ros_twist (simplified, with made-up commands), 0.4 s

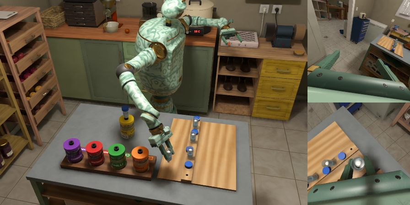R 353 -759 152, 51 -17 -85, -30 -95 1, 31. L 433 375 266, 61 -72 -34, -76 -65 1, 110. Base. Camera 689 -1646 1125, -34 74 -58, 92 39 -3

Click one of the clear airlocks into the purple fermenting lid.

right_twist: {linear: {x: -0.201, y: -0.030, z: 0.103}, angular: {x: -0.02, y: 0.02, z: -0.32}}
right_gripper: {position: 0.000}
left_twist: {linear: {x: 0.000, y: 0.000, z: 0.000}, angular: {x: 0.00, y: 0.00, z: 0.00}}
left_gripper: {position: 0.110}
cmd_vel: {linear: {x: 0.000, y: 0.000}, angular: {z: 0.000}}
